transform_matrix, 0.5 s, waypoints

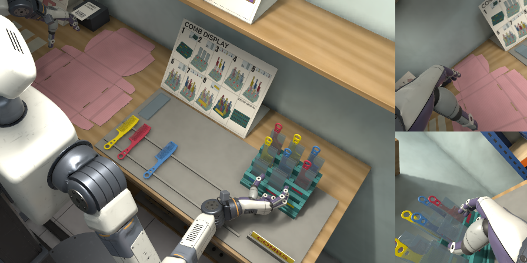R 531 -470 121, 100 4 0, 4 -100 4, 69, tips 15 4 124, 24 88 125, 6 88 125, -10 41 60, -22 41 54. L 468 391 294, 0 0 -100, -100 0 0, 96, tips 15 12 123, 21 -106 124, 4 -106 125, -13 -107 122, -28 -104 102. Camera -146 -618 1272, 48 33 -81, 61 -79 4
right matrix: -0.005 0.038 0.999 0.531 0.041 -0.998 0.038 -0.470 0.999 0.041 0.003 0.121; gripper: 0.069; thumb: 0.015 0.004 0.124; index: 0.024 0.088 0.125; middle: 0.006 0.088 0.125; ring: -0.010 0.041 0.060; little: -0.022 0.041 0.054
left matrix: 0.000 -1.000 0.000 0.468 -1.000 0.000 -0.001 0.391 0.001 0.000 -1.000 0.294; gripper: 0.096; thumb: 0.015 0.012 0.123; index: 0.021 -0.106 0.124; middle: 0.004 -0.106 0.125; ring: -0.013 -0.107 0.122; little: -0.028 -0.104 0.102

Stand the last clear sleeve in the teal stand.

right matrix: -0.096 0.442 0.892 0.494 0.475 -0.767 0.431 -0.383 0.875 0.465 -0.136 0.145; gripper: 0.068; thumb: 0.015 0.005 0.124; index: 0.024 0.089 0.125; middle: 0.006 0.089 0.125; ring: -0.010 0.040 0.066; little: -0.022 0.040 0.058
left matrix: 0.001 -1.000 0.000 0.468 -1.000 -0.001 0.000 0.391 0.000 0.000 -1.000 0.294
